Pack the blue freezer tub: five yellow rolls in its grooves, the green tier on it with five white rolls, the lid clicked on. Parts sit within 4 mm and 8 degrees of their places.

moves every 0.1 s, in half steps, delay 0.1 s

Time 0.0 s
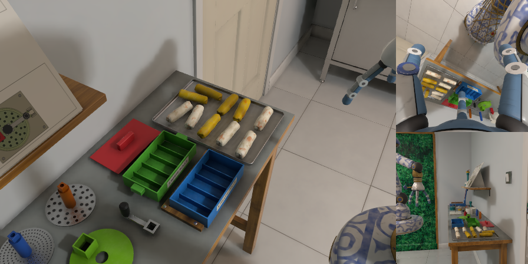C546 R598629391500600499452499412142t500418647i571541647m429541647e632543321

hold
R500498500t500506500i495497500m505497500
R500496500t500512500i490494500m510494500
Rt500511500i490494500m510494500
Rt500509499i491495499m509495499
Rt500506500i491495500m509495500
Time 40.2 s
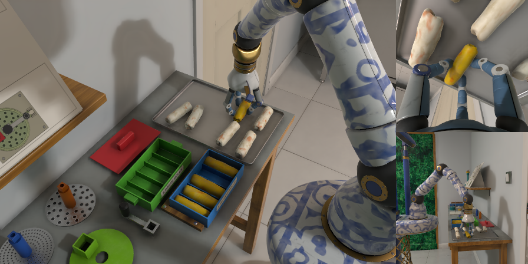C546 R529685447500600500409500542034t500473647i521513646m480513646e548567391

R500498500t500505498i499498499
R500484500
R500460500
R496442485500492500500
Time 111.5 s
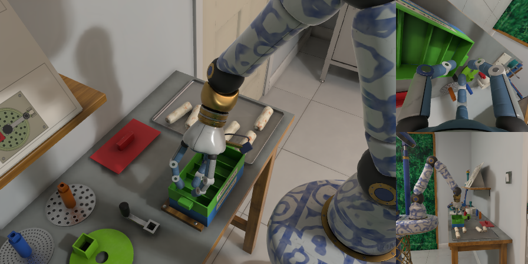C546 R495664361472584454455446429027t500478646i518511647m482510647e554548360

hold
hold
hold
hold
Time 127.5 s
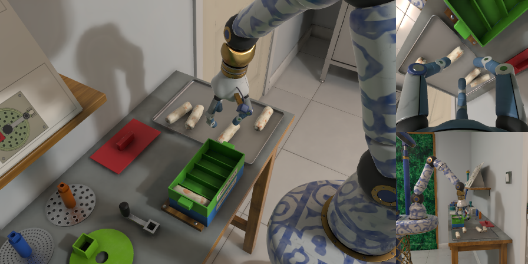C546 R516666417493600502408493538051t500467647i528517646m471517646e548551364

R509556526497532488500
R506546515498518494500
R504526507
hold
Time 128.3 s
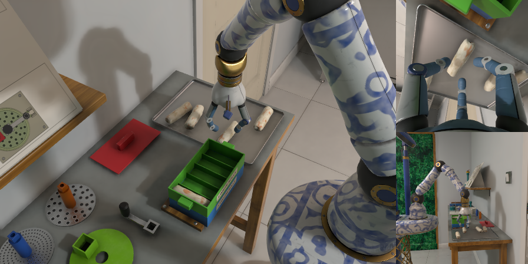C546 R518677422500600500418500557051t500467647i528517646m471517646e540558370

hold
hold
hold
hold
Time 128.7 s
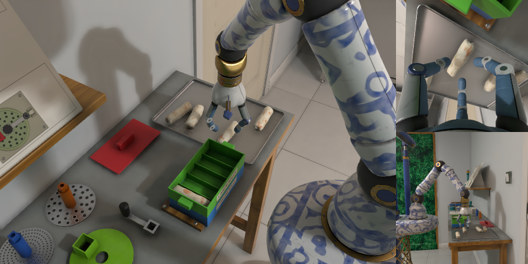C546 R518677422500600500418500557051t500467647i528517646m471517646e540558370

hold
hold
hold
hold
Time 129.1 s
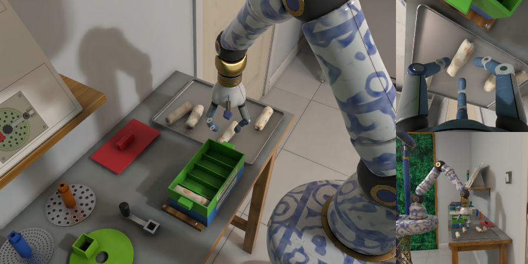C546 R518677422500600500418500557051t500467647i528517646m471517646e540558370

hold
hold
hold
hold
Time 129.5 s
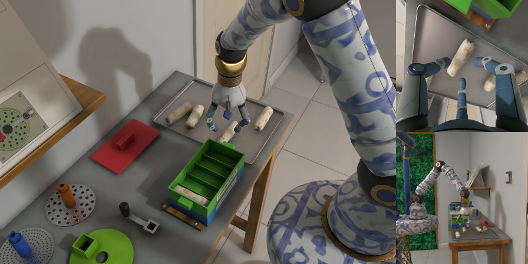C546 R518677422500600500418500557051t500467647i528517646m471517646e540558370

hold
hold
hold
R500500500
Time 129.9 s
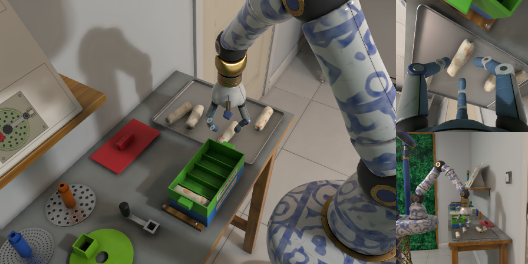C546 R518677422500600500418500557051t500467647i528517646m471517646e540558370

hold
hold
hold
hold
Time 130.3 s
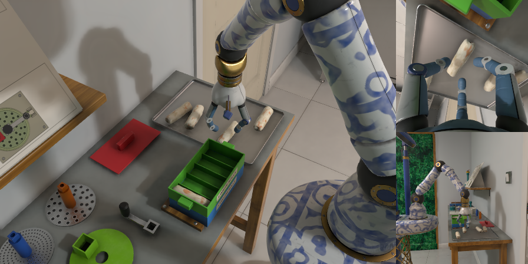C546 R518677422500600500418500557051t500467647i528517646m471517646e540558370

hold
hold
R500504500
R500518500
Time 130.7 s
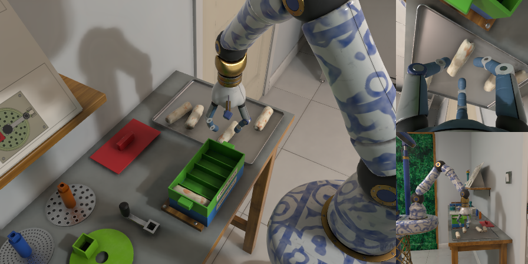C546 R518677422500600500418500557051t500467647i528517646m471517646e540558370

R502532499
R502534501e482516511
R500530500
R498518501
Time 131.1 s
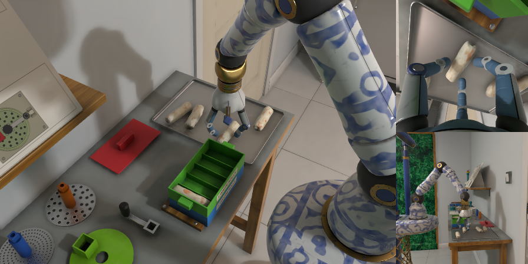C546 R518684423500600499418501557051t500467647i528517646m471517646e537561373

R500506500
hold
hold
hold
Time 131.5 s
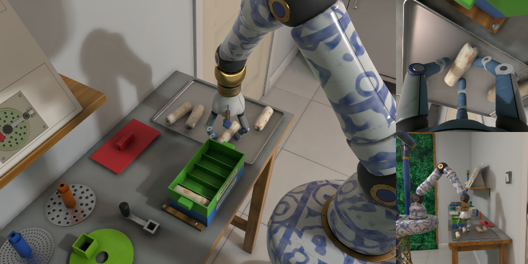C546 R518685422500600500418500557051t500467647i528517646m471517646e537562373

hold
Rt500505500i497498500m503498500
Rt500510500i492495500m508495500
Rt500511500i490494500m509494500
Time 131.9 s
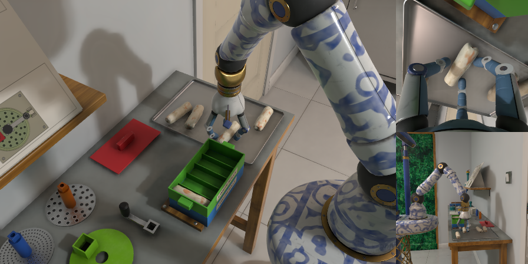C546 R518685422500600500418500557049t500468647i528516646m472517646e537561373

Rt500503499i497498499m503498499
Rt500502498i498498498m502498498
hold
Rt500506498i497497499m503497499
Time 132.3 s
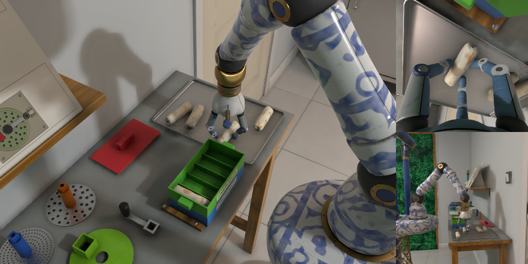C546 R518685422500600500418500557037t500473646i522513646m478514646e537561373

R500498500t500506499i497497500m503497500
R500488500
R500466500
R500438500500502500500
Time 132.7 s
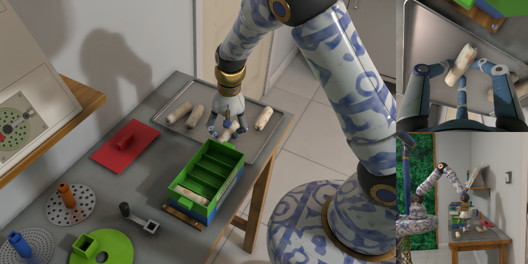C546 R518683422500600500418500557034t500475646i521513646m478513646e538560371

R499412496502506501500
R499406490504516505500
R500424479509534510500
R498446471514552513500
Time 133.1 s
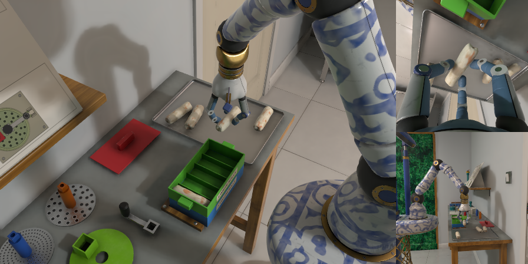C546 R518668422498600501421498561034t500475646i521513646m479513646e544553364

R496464464516558514500
R494472462518560514500
R495480458519560509500i499496499m501497499
R492486457519558507500
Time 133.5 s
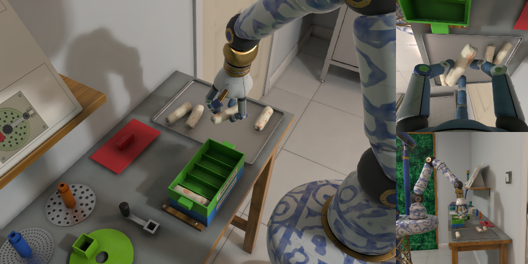C546 R517659414492598517457481588033t500475646i521513646m479513646e556545349

R491490453521560507500
R491494453522560504500
R490500451521560500500e464512423
R489504453520560498500
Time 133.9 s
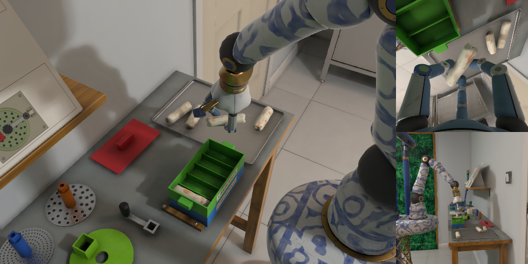C546 R516657405500594534498466594033t500475646i521512646m479512646e555545336

R490508455522558496500
R491514459519554495500
R492518463515546496500
R494522471511536495500
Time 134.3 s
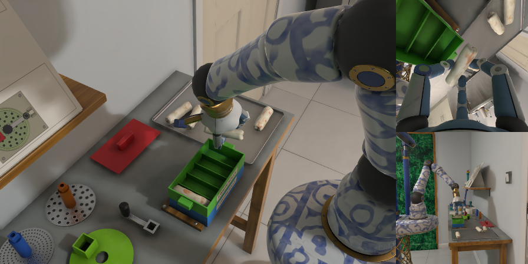C546 R515659396520588544534452581033t500475646i521512646m479512646e540555318

R496526478507524496500
R498526484503514497500
R500514492
hold
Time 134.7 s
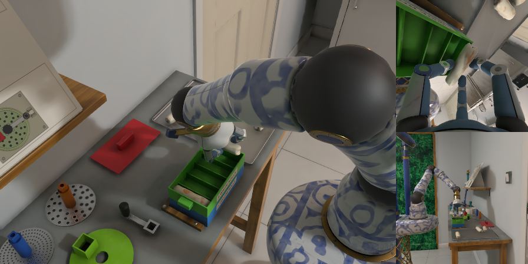C546 R514664392529585544544447572033t500475646i521512646m479512646e534560313

hold
hold
hold
hold
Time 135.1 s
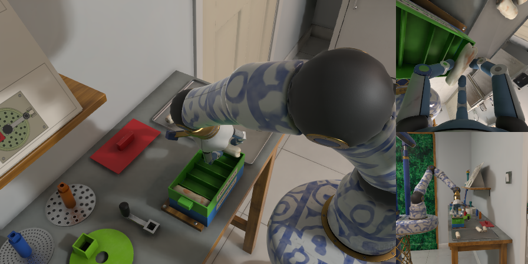C546 R514664392529585544544447572033t500475646i521512646m479512646e534560313

hold
hold
hold
hold
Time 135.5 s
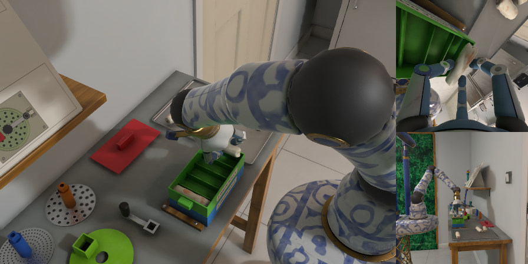C546 R514664392529585544544447572033t500475646i521512646m479512646e534560313

hold
hold
hold
hold
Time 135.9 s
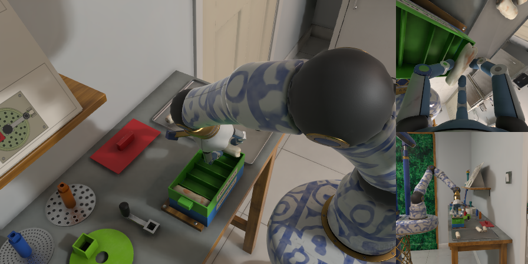C546 R514664392529585544544447572033t500475646i521512646m479512646e534560313

hold
hold
hold
hold
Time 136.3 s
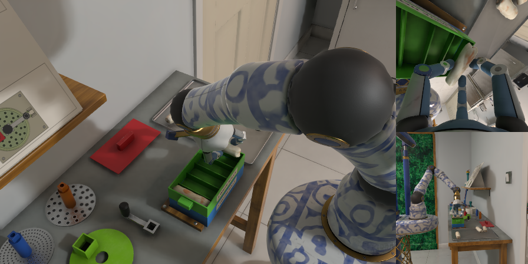C546 R514664392529585544544447572033t500475646i521512646m479512646e534560313

R500512500
R502524499
R502524499
R500518500
